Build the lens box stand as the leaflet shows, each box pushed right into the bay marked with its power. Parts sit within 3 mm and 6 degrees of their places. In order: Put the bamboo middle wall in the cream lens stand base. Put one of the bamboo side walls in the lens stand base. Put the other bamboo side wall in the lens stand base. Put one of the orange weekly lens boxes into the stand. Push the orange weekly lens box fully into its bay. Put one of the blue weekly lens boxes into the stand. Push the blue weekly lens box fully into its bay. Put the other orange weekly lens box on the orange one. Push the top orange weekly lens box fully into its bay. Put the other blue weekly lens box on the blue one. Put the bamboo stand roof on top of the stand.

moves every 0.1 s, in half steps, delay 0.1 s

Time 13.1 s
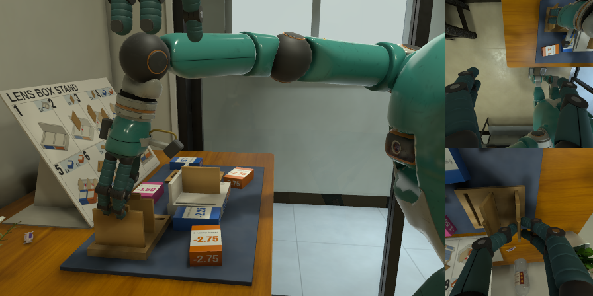C514 R457557380475597498488494401001t500490646i512509647m488508647e531502427 L487493337500600500520500598126t500575645i512426647m488426647e535469291

R500496500t500530481i500477487m500477487
R500474502i500477487m500476487
R501446504
R510416515e501440532
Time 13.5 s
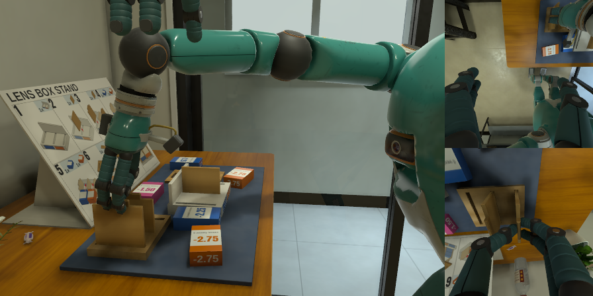C514 R457552380475597498488494401000t500491645i512508646m488508646e531499427 L487493337500600500520500598126t500575645i512426647m488426647e535469291

R524402527500500502500e494416568
R537418541501502504500
R544452546500500502500
R546462550498500502500
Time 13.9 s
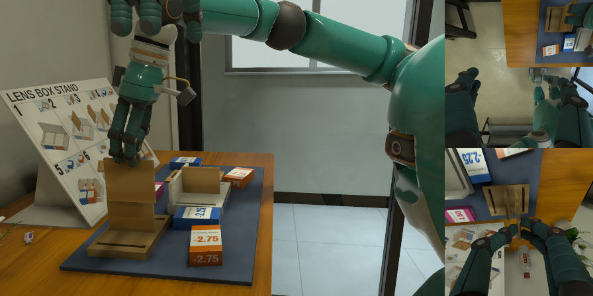C514 R464536388472596498487494401000t500491645i512508646m488508646e530483445 L487493337500600500520500598126t500575645i512426647m488426647e535470291

R556474560499500504500
R568482574501500504500e522446614
R576496585501500504500
R580514587501500504500
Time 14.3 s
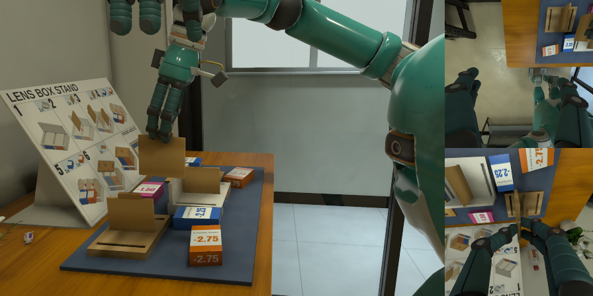C514 R477532403469595498487493401000t500491645i512508646m488508646e534472469 L487493337500600500520500598126t500575645i512426647m488426647e535469291

R570542574503498504500
R551568553502498502500
R529574530e501518532
R514560512e496516511
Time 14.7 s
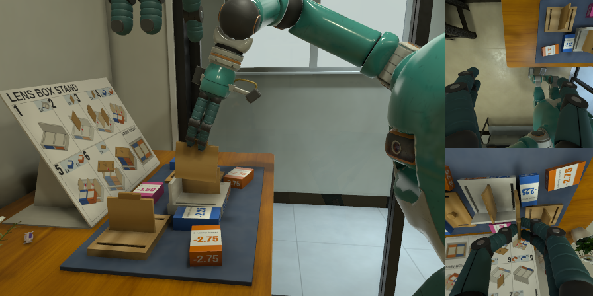C514 R488544416466594498488494401000t500491645i512508646m488508646e537474484 L487493337500600500520500598126t500575645i512426647m488426647e535469291

R505538503500500500500e494512501
R502524500
R500512500
R500506500
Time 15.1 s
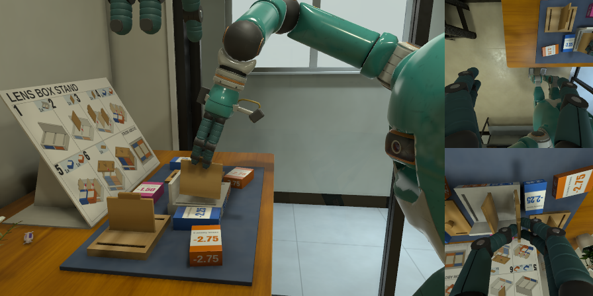C514 R489550416466594498488494401000t500491645i512508646m488508646e536476484 L487493337500600500520500598126t500575645i512426647m488426647e535469291

hold
R500500500
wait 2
R490504502
R482506503
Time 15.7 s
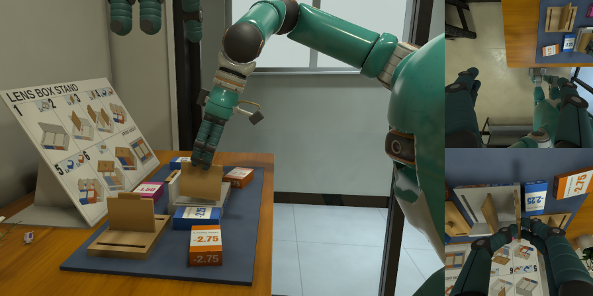C514 R488550416466594498488494401000t500491645i512508646m488508646e536476484 L487493337500600500520500598126t500575645i512426647m488426647e535469291

R486508502
R494506499
R500508498
R500510500
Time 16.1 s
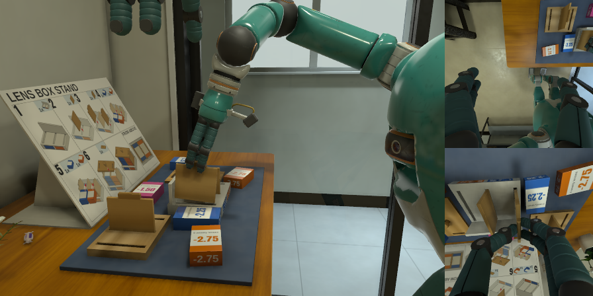C514 R486551416466594498488494401000t500491645i512508646m488508646e535477484 L487493337500600500520500598126t500575645i512426647m488426647e535469291

R502510500
R502508500500498498500
R498510500499498492500
R492512501498500488500
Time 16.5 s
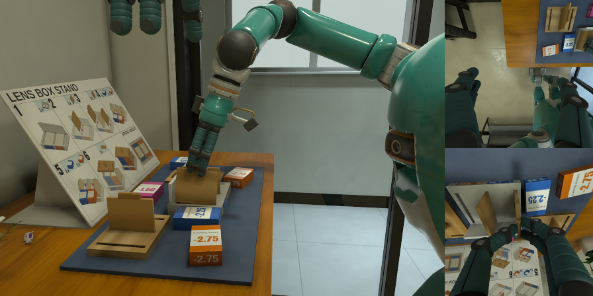C514 R486554416469595498488494401000t500491645i512508646m488508646e534479484 L487493337500600500520500598126t500575645i512426647m488426647e535469291

R490514502498500490500
R492516501499500492500
R496510501
hold
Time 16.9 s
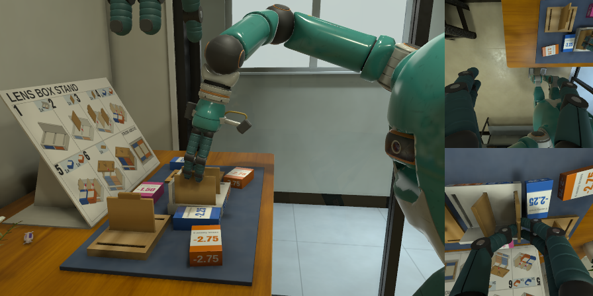C514 R485556417474597497488494401000t500491645i512508646m488508646e533482483 L487493337500600500520500598126t500575645i512426647m488426647e535469291

hold
Rt500515492i500488494m500487494
R500500500t500499500i500499500m500499500
R500498500t500499500i500501500m500501500
R500494500t500498500i500503500m500503500
R500478500t500497500i500504500m500504500
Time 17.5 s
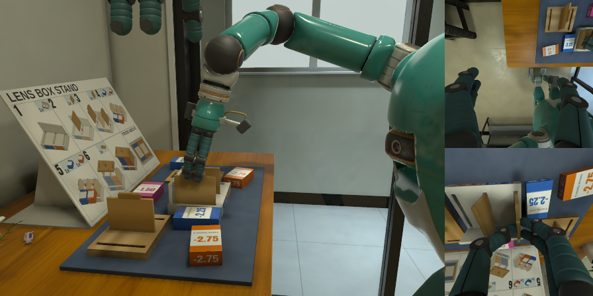C514 R485556417474597497488494401004t500489646i512510647m488510647e533482483 L487493337500600500520500598126t500575645i512426647m488426647e535469291

R496462499t500493500i500508500m500509500
R479466481502500500500t500491500i500509500m500509500e498486474
R458482462502500498500t500493500i500507500e484502446
R432490440e473518417
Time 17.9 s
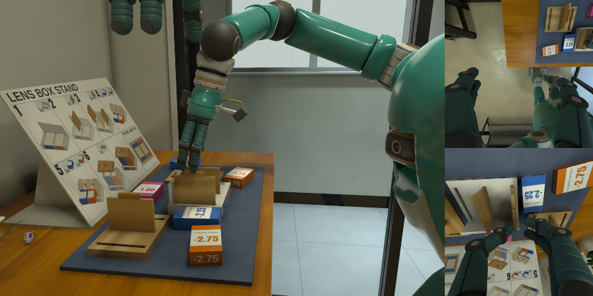C514 R480550413475597498488494401020t500481646i512518647m488518647e532480478 L487493337500600500520500598126t500575645i512426647m488426647e535469291

R415490424500502498500t500499500e471528391
R417492424
R427496432
R444506450500500500500
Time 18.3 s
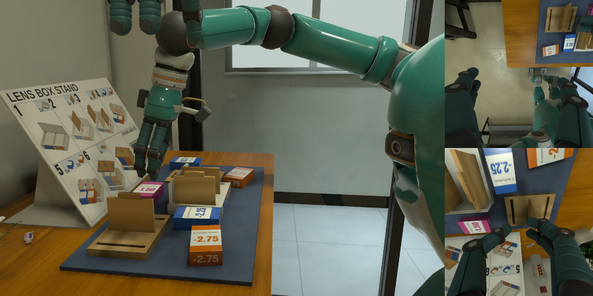C514 R464548397477597498487494401023t500479646i512519647m488520647e527487455 L487493337500600500520500598126t500575645i512426647m488426647e535469291

R463516467
R481516483
R493512495
R498506500
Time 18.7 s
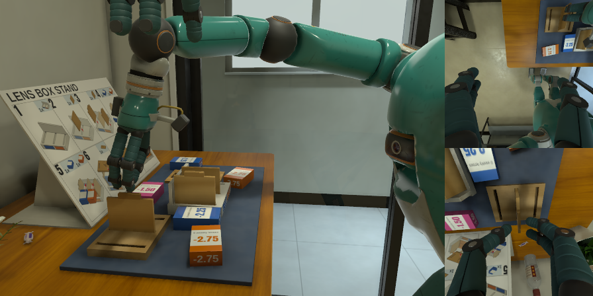C514 R459551393477597498487495401023t500479646i512519647m488520647e527493445 L487493337500600500520500598126t500575645i512426647m488426647e535469291

hold
hold
R500514500500500502500t500505500i500495500m500494500
R500530500501500504500
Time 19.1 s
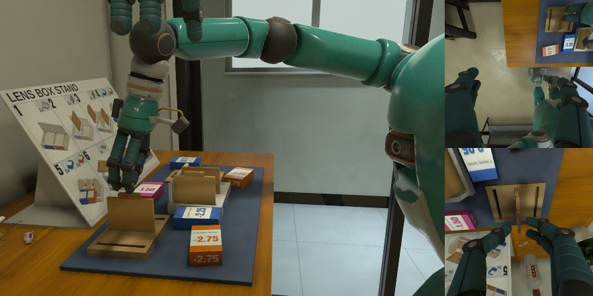C514 R458552393476597498487495401022t500480646i512519647m488519647e527493446 L487493337500600500520500598126t500575645i512426647m488426647e535469291

R500534500t500505500i500495500
R500526500t500505500i500495500m500494500
R500514498t500505500i500495500m500494500
Rt500505500i500495500m500494500
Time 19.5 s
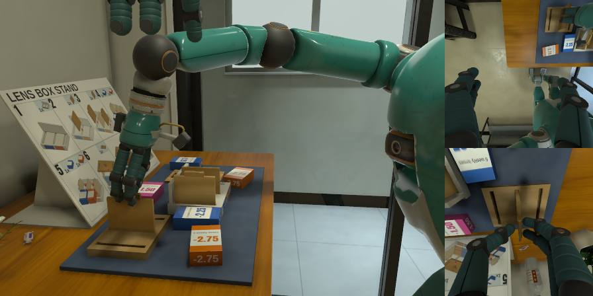C514 R458558393475597498487495401008t500487646i512513647m488512647e526496447 L487493337500600500520500598126t500575645i512426647m488426647e535469291

R500502500t500505500i500495500m500494500
Rt500505500i500495500m500494500
Rt500500499i500495500m500499499
Rt500512494i500492496m500490495
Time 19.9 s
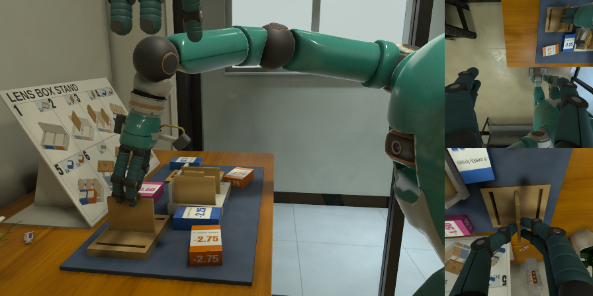C514 R458558393475597498487495401003t500489646i512509647m488509648e526496447 L487493337500600500520500598126t500575645i512426647m488426647e535469291

Rt500523487i500484491m500482490
Rt500531480i500478487m500476486
R500494500t500530481m500476487
R500472500t500529482
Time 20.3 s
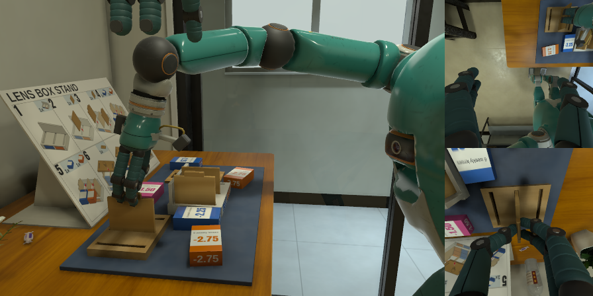C514 R458558393475597498487495401000t500491645i512508646m488508646e526496447 L487493337500600500520500598126t500575645i512426647m488426647e535469291

R500444502e508468501
R506412511e514446512
R516394524500500502500e515434530
R534408549500500502500e517432572
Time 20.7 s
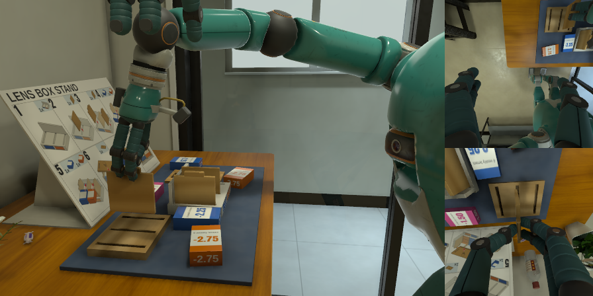C514 R460541395474597498487495401000t500491645i512508646m488508646e528486449 L487493337500600500520500598126t500575645i512426647m488426647e535469291

R550430575501500504500e521434608
R562466598501500504500e526450632
R567490605501500504500e535466636
R571504608501500504500e545476633
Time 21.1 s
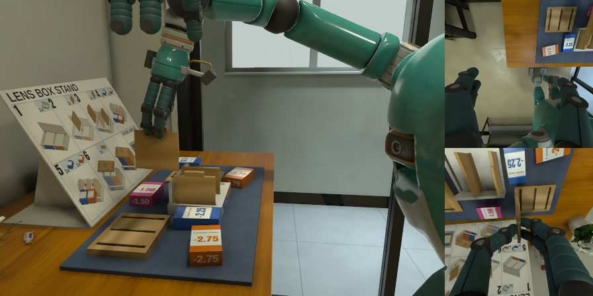C514 R472532414471596498487494401000t500491645i512508646m488508646e534474475 L487493337500600500520500598126t500575645i512426647m488426647e535469291

R571508608501500504500e554484625
R571516608501500504500e560492616
R568528603500500502500e563502606
R556548585500500502500
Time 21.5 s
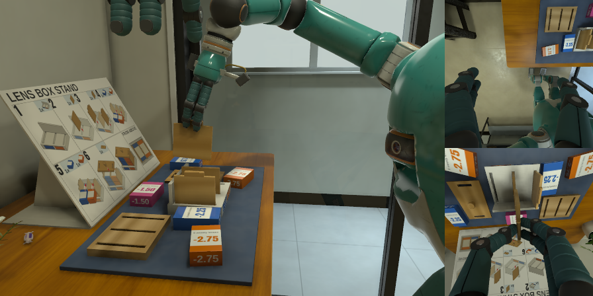C514 R487535437467594498487494401000t500491645i512508646m488508646e547473501 L487493337500600500520500598126t500575645i512426647m488426647e535469291

R542566560
R523564533502500500500
R508550513
R502532502
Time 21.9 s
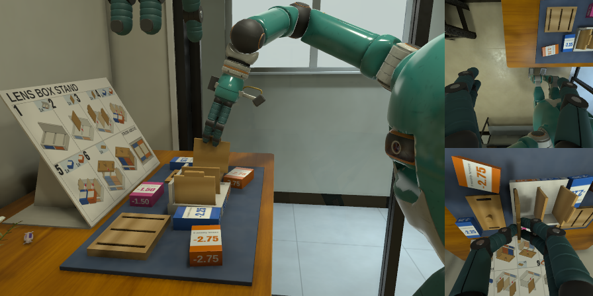C514 R493548446466594499488494401000t500491645i512508646m488508646e551478509 L487493337500600500520500598126t500575645i512426647m488426647e535469291

R500516500
R500508500
hold
R500502500
